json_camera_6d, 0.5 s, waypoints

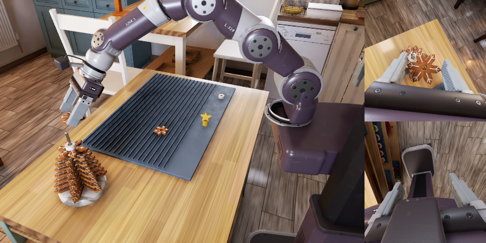R 629 -127 892, -1 81 59, 99 8 -11, 94. L -314 -21 755, -53 82 21, -53 -51 68, 70. Base. Camera 693, 1 -81 -59
{"right": {"position": [0.629, -0.127, 0.892], "rotation": [0.137, -0.582, 0.801, 0.991, 0.085, -0.108], "gripper": 0.094}, "left": {"position": [-0.314, -0.021, 0.755], "rotation": [-0.661, -0.252, -0.707, -0.529, -0.513, 0.676], "gripper": 0.070}, "base": [0.000, 0.000, 0.000]}

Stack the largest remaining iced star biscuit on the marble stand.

{"right": {"position": [0.629, -0.127, 0.892], "rotation": [0.137, -0.582, 0.801, 0.991, 0.086, -0.107], "gripper": 0.094}, "left": {"position": [-0.322, 0.005, 0.734], "rotation": [-0.664, -0.252, -0.704, -0.527, -0.510, 0.680], "gripper": 0.067}, "base": [0.001, 0.000, 0.000]}
